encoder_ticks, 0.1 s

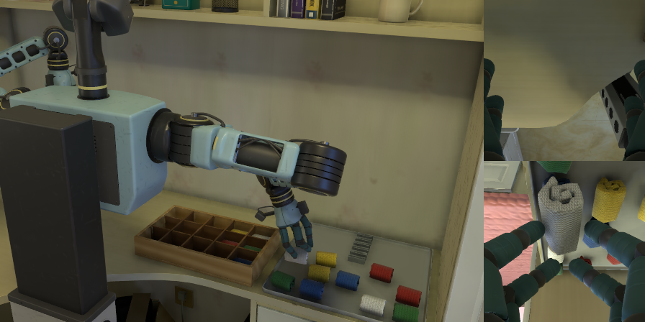R joints 82 97 -112 135 48 -85 44, 294 -435 140, 3 -42 -90, 100 6 1, 32, tips 19 -24 131, 19 24 131, -19 12 128, -19 -11 127. L joints 130 91 -99 130 -69 114 -46, 311 341 394, 0 0 -100, 0 -100 0, 112, tips 19 66 131, 19 -66 131, -19 -66 131, -19 66 131. Torso joints 762. Base. Camera -772 -703 808, 86 36 -37, 40 -92 3
2976,3148,775,3588,2599,1081,2545,32,19,-24,131,19,24,131,-19,12,128,-19,-11,127,3532,3078,917,3523,1260,3342,1520,112,19,66,131,19,-66,131,-19,-66,131,-19,66,131,762,0,0,2048

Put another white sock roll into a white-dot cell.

2963,2986,777,3632,2637,993,2738,17,19,-15,129,19,11,128,-19,11,128,-19,-11,127,3532,3078,917,3523,1260,3341,1519,112,19,66,131,19,-66,131,-19,-66,131,-19,66,131,763,0,0,2048
